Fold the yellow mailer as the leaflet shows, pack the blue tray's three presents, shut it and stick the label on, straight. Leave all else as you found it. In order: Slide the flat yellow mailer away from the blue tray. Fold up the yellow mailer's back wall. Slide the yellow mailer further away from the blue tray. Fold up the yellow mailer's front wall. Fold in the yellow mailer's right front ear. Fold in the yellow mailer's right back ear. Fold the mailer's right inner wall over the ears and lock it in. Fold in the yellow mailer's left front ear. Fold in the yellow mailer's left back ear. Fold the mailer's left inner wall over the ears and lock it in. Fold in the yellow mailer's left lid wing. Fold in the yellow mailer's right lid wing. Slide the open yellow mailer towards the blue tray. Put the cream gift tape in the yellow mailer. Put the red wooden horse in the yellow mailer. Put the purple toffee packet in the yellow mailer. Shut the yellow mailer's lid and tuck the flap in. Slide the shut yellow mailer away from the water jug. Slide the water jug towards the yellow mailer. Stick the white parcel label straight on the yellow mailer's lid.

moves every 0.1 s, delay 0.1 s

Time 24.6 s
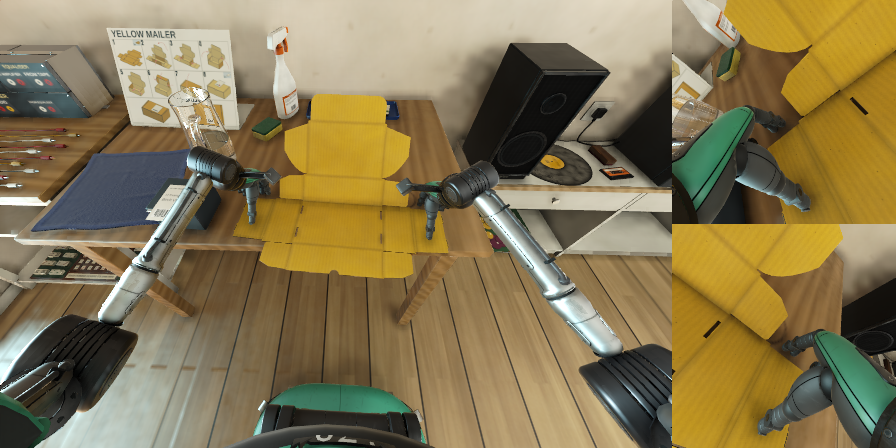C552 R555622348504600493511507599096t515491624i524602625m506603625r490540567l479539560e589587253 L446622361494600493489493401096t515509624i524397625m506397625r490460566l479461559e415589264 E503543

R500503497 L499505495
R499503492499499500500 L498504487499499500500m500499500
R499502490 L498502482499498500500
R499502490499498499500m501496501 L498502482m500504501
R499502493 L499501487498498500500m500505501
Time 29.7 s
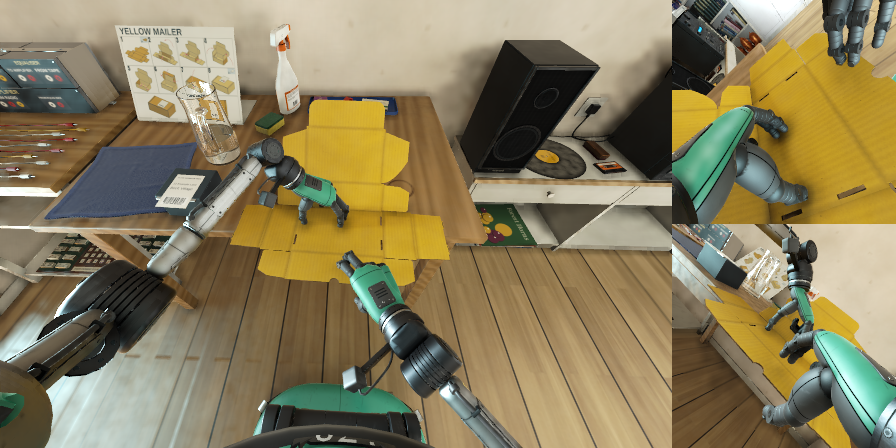C552 R505624305477583550465445576068t515505624i524589625m506588625r490540566l479539559e582594200 L489622349501600501400501503076t516500624i524408626m507409625r490460566l479461559e426582280 E503543

R500480534501504500500e500510531 Lt499497500
R501464521495507498500e498508526
R502461517491509497500e489510527 Li500500499m499494501
R503468524489511496500e480512536 Lt499496500
R504476534488511496500t499506501e472513545 Lt499496501
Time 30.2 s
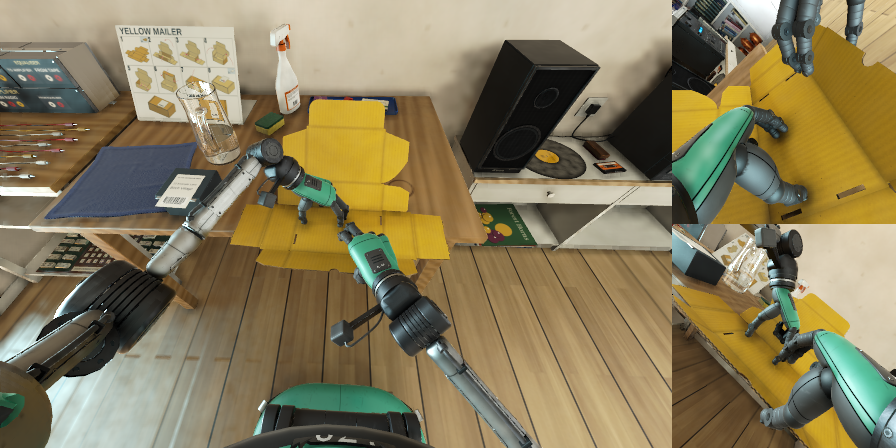C552 R506612318483586548472449581073t516501624i524589625m506588625r490540566l479539559e577599211 L489622349501600501400501503076t515500624i524408625m506409625r490460566l479461559e426582280 E503543

R504483542488511497500t498507501e469509550 Lm499494502
R505495547493509498500t498509501 Lt499496501m499494502
R506504548499507499500t498510500e488499536 Lm500493502
R505508533501504500500t498511500e499498522
R504505513500502500500t499510500
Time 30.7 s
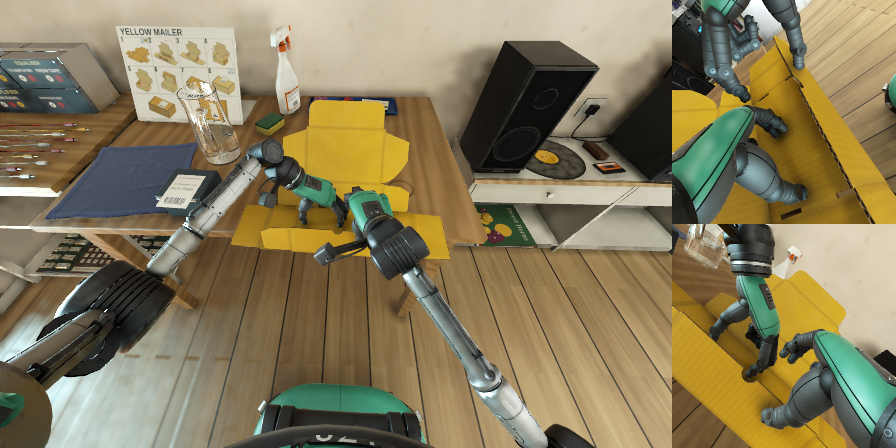C552 R509608338493592539484460590071t515502624i524589625m506588625r490540566l479539559e566603233 L489622349501600502400501503076t515499625i524408625m506408625r490460566l479461559e426582280 E503543

R512499488494504499500t498510500 Lt499496500
R523497472487508499500 Lm499493502
R532504467484510499500 Lm499492502
R538512472486509500500
R538517481490506507500t499501500
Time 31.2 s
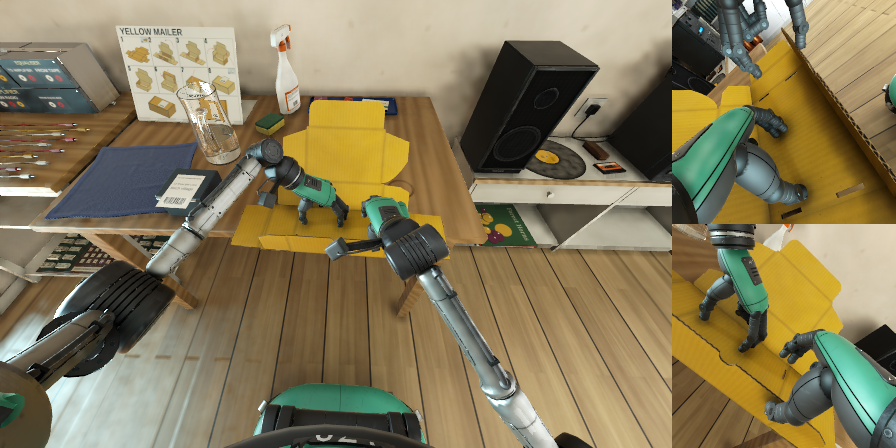C552 R518609328497597525495475597063t514511624i524589625m506588625r490540566l479539559e567603231 L489622349501600502400501503076t515499624i524408625m506408625r490460566l479461559e426582280 E503543

R536517490494503515500t500499501 Lm499492501
R531515496497502521500t500497501
R527514499499501522500t501495500
R525514500500501523500 Lt498496500
R523513501501501521500
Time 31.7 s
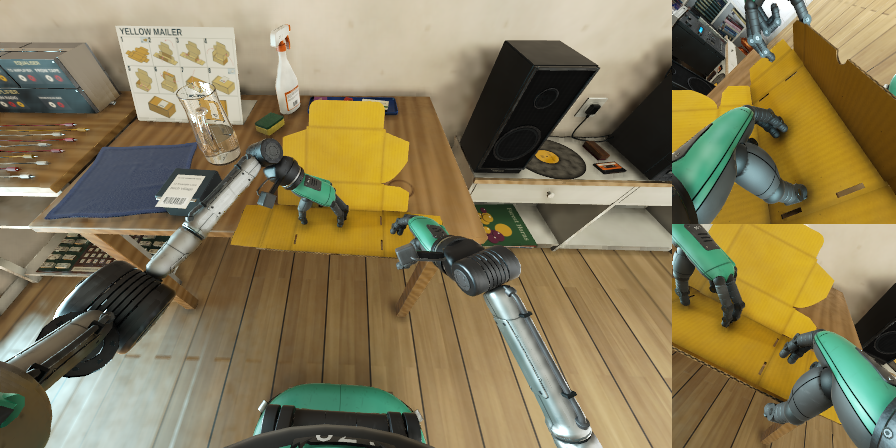C552 R534616323469593518505482598066t514507625i524589625m506588625r490540566l479539559e577600216 L489622349501600502400501503076t515499624i524408625m506408625r490460566l479461559e426582280 E503543

R515508502501501514500t501498500
R506503502
R501501502
Lm499491501
hold
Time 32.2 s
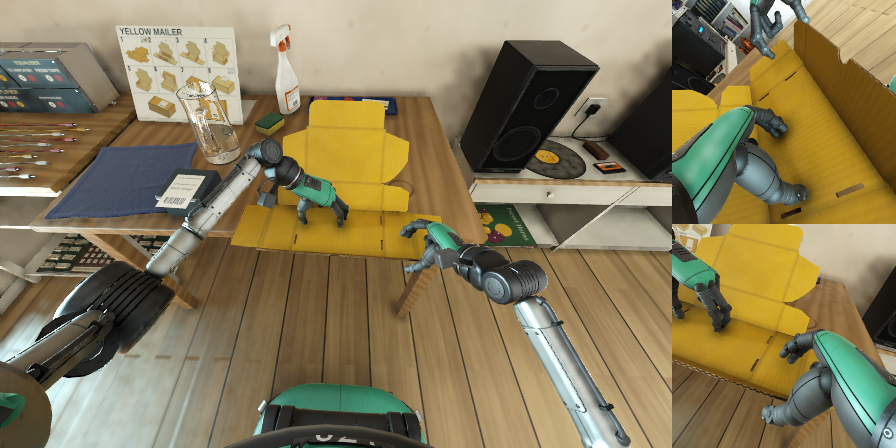C552 R538618322455587520509482598069t515505625i524589625m506588625r490540566l479539559e582597210 L489622349501600501400501503076t515499624i524408625m506408625r490460566l479461559e426582280 E503543

Lt498497501
R500502503
R500502504
hold
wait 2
R503497516500499500500
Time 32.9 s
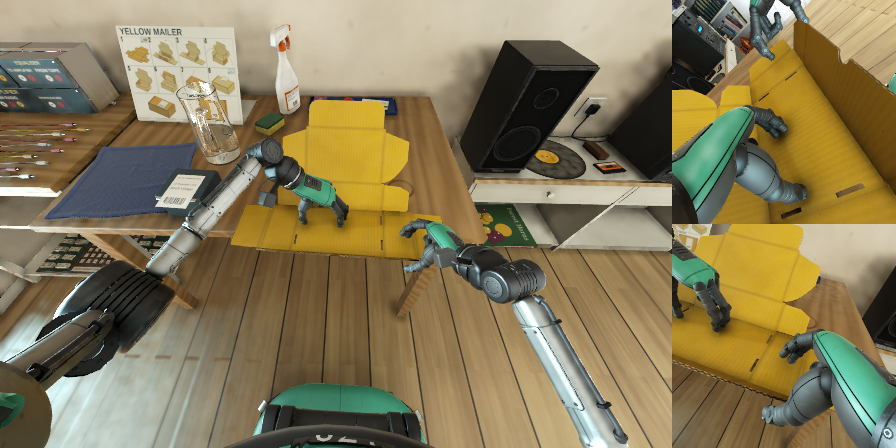C552 R538619323455587520509482598069t515505625i524589625m506588625r490540566l479539559e582597210 L489622349501600501400501503075t515498625i524408625m506408625r490460566l479461559e426582280 E503543

R505492530
R500487537
R491484533t500501500
R479483524504500499500 Lm499490502
R470485514509500498500t500503500
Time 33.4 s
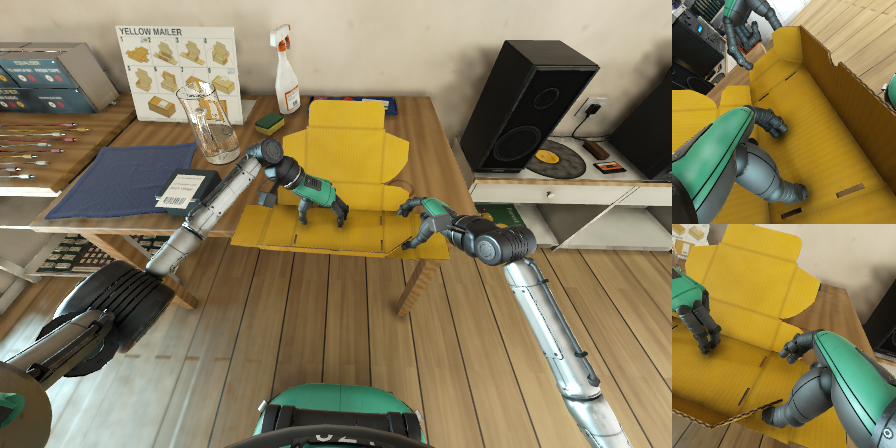C552 R537613336455587520508482598070t514503624i524589625m506588625r490540566l479539559e582599224 L489622349501600501400501503076t515499625i524408625m506408625r490460566l479461559e426582280 E503543

R465491505509501494500t501503500 Lt498497500
R470496499507503491500
R499502501503501497500t503502500
R530509505498498506500
R542510510494495512500 Lt498498500
